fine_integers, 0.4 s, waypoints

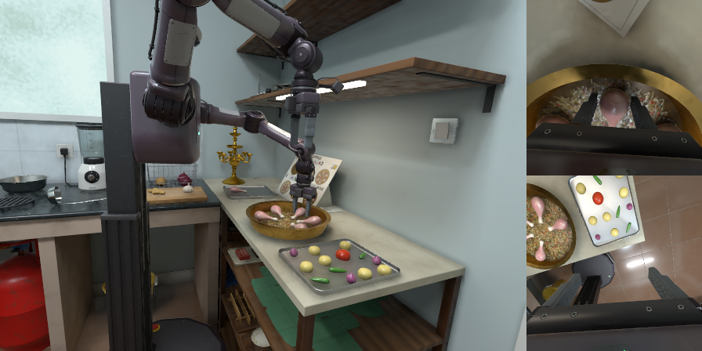R 421 -292 373, 0 0 -100, 0 -100 0, 110. L 583 122 36, 0 0 -100, 68 -74 0, 54. Base. Camera 203 -962 410, 18 97 -19, 98 -17 5
42075,-29213,37348,-31403,2,32,11000,58260,12152,3633,-29242,-11375,25,5361,0,0,0

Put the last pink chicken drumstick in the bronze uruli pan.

42072,-29240,37344,-31419,2,30,11000,58068,12628,8452,-29260,-11308,19,5361,-6,-13,1
